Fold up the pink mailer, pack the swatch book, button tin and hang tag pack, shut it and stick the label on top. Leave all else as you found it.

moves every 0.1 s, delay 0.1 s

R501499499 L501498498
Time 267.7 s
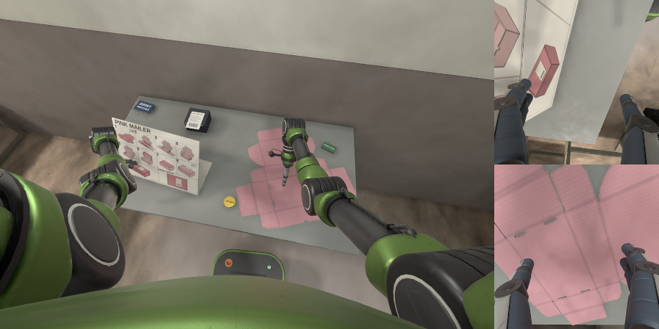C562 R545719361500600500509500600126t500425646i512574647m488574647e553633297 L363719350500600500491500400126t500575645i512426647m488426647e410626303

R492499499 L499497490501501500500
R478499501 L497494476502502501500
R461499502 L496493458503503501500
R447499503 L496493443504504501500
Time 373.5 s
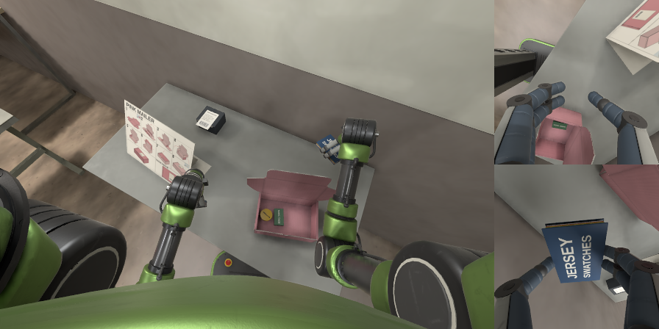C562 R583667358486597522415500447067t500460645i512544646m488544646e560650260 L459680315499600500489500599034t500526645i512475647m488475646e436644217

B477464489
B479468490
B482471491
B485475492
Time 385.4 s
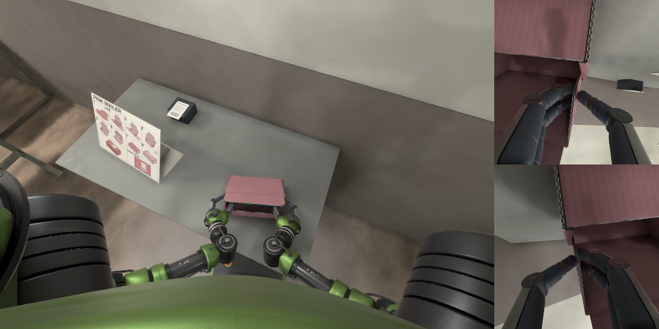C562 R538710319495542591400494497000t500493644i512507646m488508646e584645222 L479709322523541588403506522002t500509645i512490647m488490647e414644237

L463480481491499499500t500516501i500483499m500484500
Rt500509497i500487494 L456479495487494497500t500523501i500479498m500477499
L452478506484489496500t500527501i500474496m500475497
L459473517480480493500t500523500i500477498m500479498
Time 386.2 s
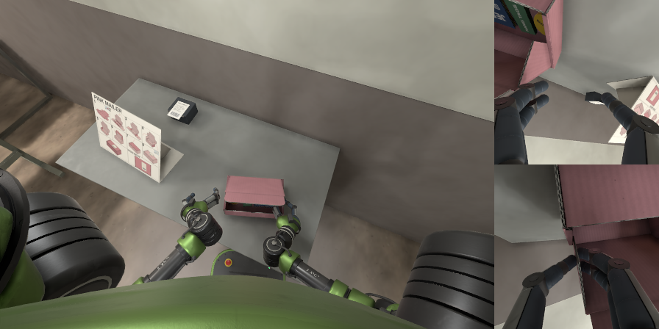C562 R538710319495542591400494497000t500493645i512508646m488509646e584646223 L458694325505572569403521485079t500547646i512451646m488451647e428644220

L545509558477535479500t500501500
L549517550484548478500
L549520542488554477500
L547519535490556477500
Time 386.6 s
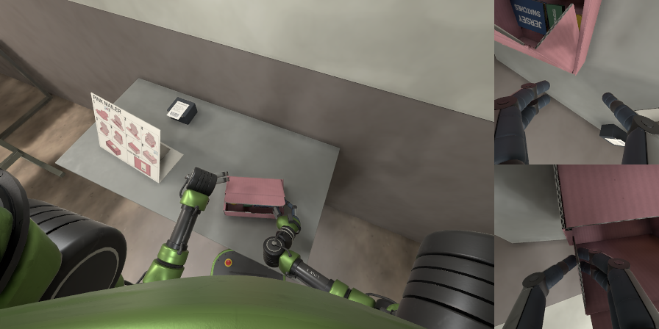C562 R538710319495542591400494497000t500493645i512508646m488509646e584645222 L470697340538582543408539505078t500548646i512453646m488453646e441650233

Ri500486493m500491497 L544518529490557478500
L540516523490557479500
L537514517489558480500
L534512513490556481500
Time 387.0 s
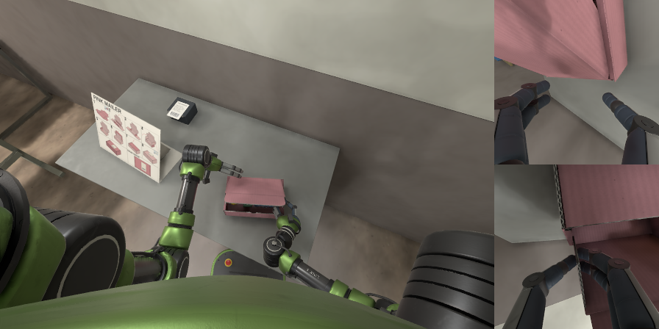C562 R538710319495542591400494498000t500493645i512507646m488509647e584645222 L486703350571571496440563549078t500548646i512453646m488453646e448652258

L532510510490552482500
L529510506492544485500
L526511498494532489500
L523512490496520493500
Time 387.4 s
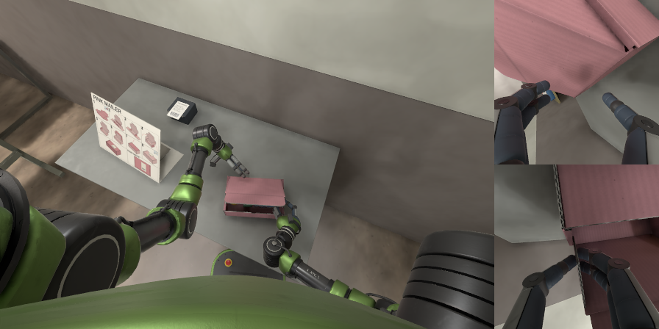C562 R538710318495542591400494498000t500493645i512507646m488509647e584645221 L497706353566552446490577563078t500548646i512453646m488453646e452644288

L519514484
L515512484500504499500
L509508488
hold
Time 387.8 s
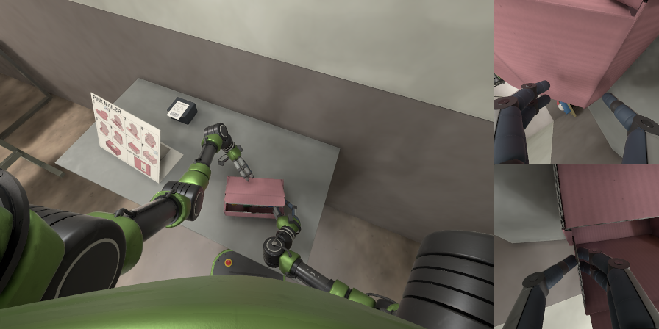C562 R538710318495542591400494497000t500493645i512507646m488509647e584645221 L504711349558546433506580560078t500548646i512453646m488453646e455640295

L501501498
hold
hold
hold
hold
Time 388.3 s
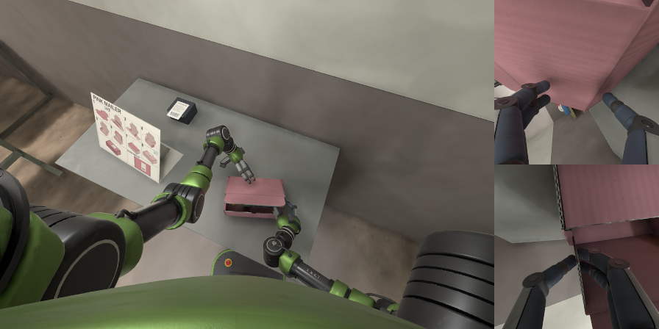C562 R538710318495542591400494497000t500493645i512507646m488509647e584645221 L505711348558547433505579561078t500548646i512453646m488453646e456641295

hold
L499499498
hold
Ri500485492m500492497
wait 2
R499500499t500505498i500491496m500495499
R499499496t500501500i500498500m500499500
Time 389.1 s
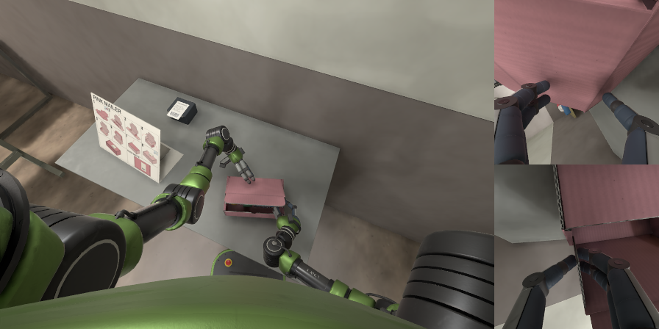C562 R538710318495542591400494498000t500493645i512507646m488509647e584645221 L505711348558547433505579561078t500548646i512453646m488453646e456641295

R499494486500499500500t500499500i500501500m500501500
R500488474500497500500t500498500i500503500m500503500
R509483467498496501500t500497499i500504499m500504499
R520481467495495501500t500493500i500506500m500506500
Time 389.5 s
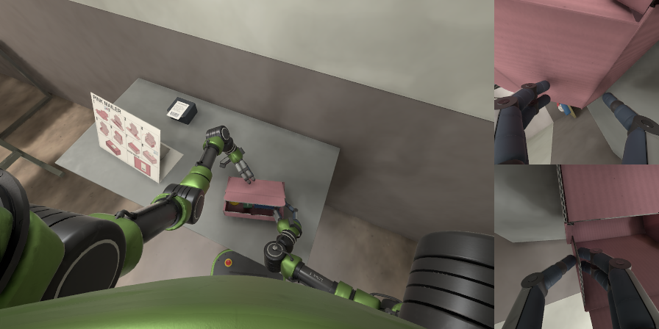C562 R538708313494542590400494496002t500491645i512510646m488511647e588644222 L505711347558547433505579560078t500548646i512453646m488453646e456641294

R530481474491493500500t500493500i500506500
R534482481488491499500m500503499
R529482483487486498500i500502500
R509479481486478494500
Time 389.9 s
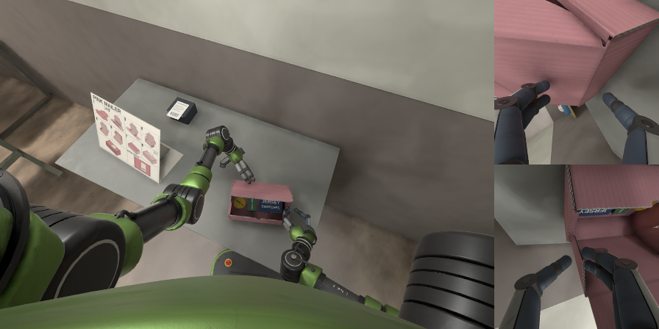C562 R547703305486552584401493488016t500484645i512516646m488518647e600636213 L505711347558547433505579560078t500548646i512453646m488453646e455641294

R489477477486470490500m500498499 L498500498
R475474476485465487500m500499500 L496501496503498499500
R471472476485464485500 L495501494505497499500
R470469477486464482500 L496501493507497499500
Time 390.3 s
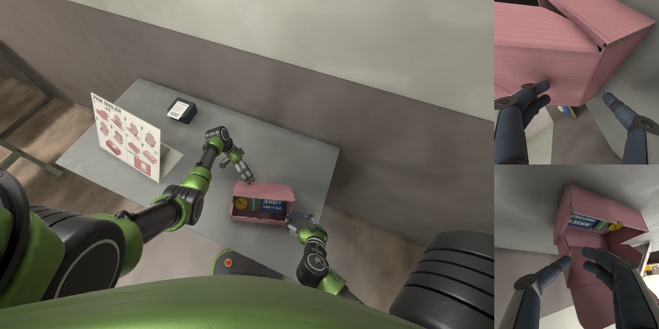C562 R544696298468568566409499458016t500483645i512516646m488517646e601627196 L504712347559548435505579562078t500548646i512453646m488453646e455641294

R468468477487464480500 L498500494507498499500
R463471479486463480500 L499501495507499500500
R457477484484464481500 L499500497506500500500
R448486491482464483500
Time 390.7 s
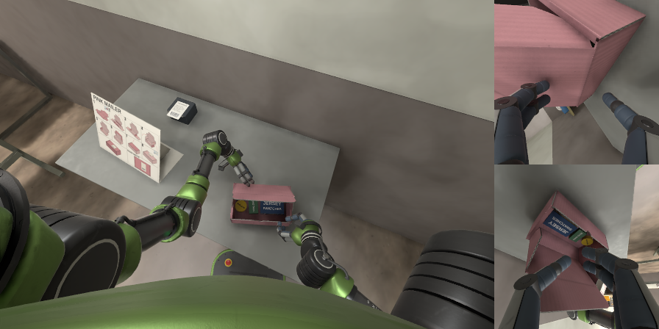C562 R533686291463584540434506425016t500483645i512516646m488516646e605625197 L504712346561552440504573568078t500548646i512452646m488453646e453645287

R441494497480464484500 L499501498
R435500501479464485500 Li500502501
R435502503479465487500
R442502503482470489500 Li500503501
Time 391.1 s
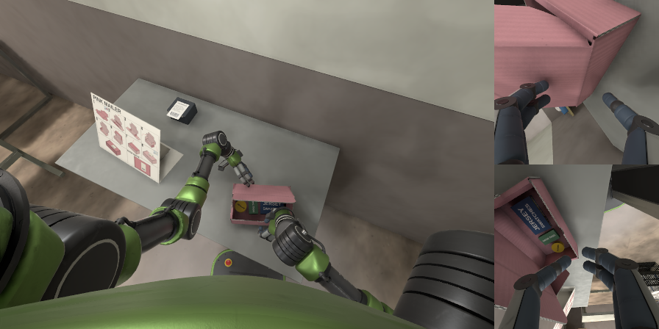C562 R514685289470595506469496405016t500483645i512516646m488516646e593639211 L503712346560553441504572569079t500548646i512451647m488453646e453645285

R455501503486476491500 Li500504500
R473500501491485495500 Li500504500
hold
Li500503500
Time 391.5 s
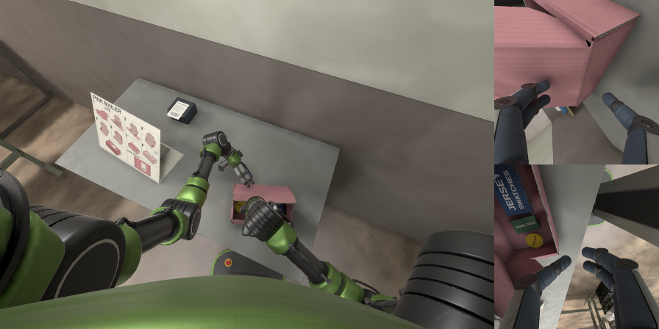C562 R501685289481597485493483402016t500483645i512516646m488516646e576649226 L504712345560553441504572569078t500548646i512453647m488453646e454645284

hold
hold
hold
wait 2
R500500498
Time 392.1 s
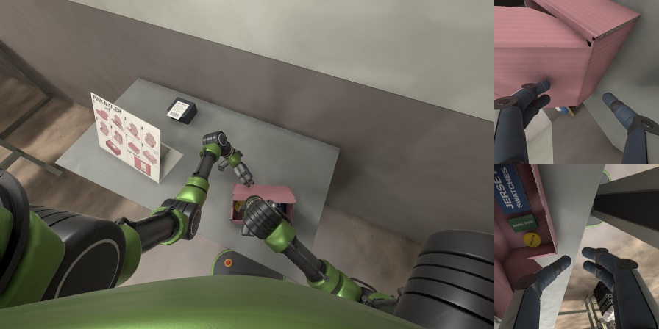C562 R501685289481597483494482402016t500483645i512516646m488516646e574649227 L504712345560553441504572569078t500548646i512453646m488453646e453645285

hold
hold
Li500502501
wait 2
R501483498 Li500501500
R504464499500499499500
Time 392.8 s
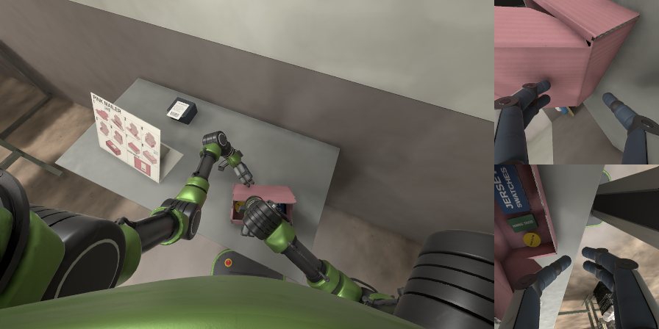C562 R501685289481597484494482402016t500483645i512516646m488516646e574649227 L504712345560553441504572569078t500548646i512454647m488453646e453645285

R507447509
R510442523
R512451543
R514468560
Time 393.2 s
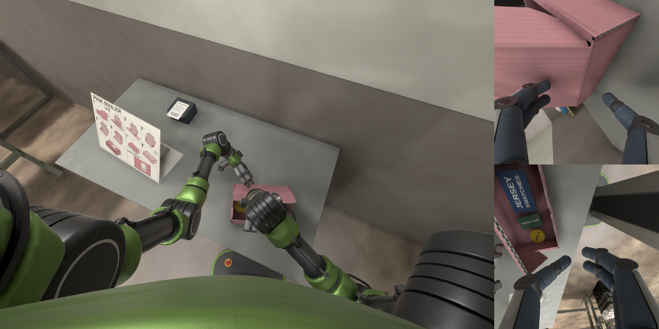C562 R502672292481597484494482402016t500483645i512516646m488516646e569650231 L504712345560553441504572569078t500548646i512454647m488453646e453645285

R514497573
R514522574
R509537545501500500500 Li500500501
R505541508 L501499498i500499500
